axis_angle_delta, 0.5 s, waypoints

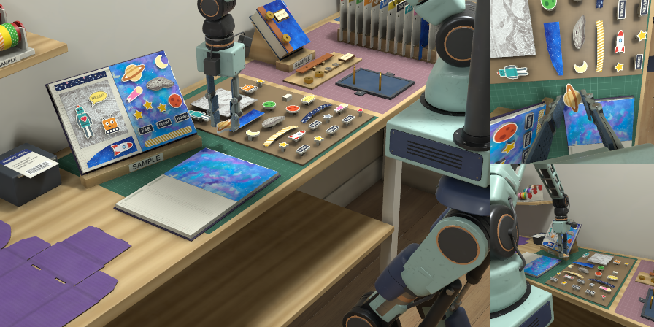R 517 178 79, -1 0 -100, -98 -20 1, 39. Base. Camera -633 1444 917, 57 -66 -49, -77 -63 -4

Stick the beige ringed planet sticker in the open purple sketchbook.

position: -0.6 11.3 -0.9; rotation: 0.03 -0.02 1.00 4.6; gripper: 3.5
base: 0.0 0.0 0.0
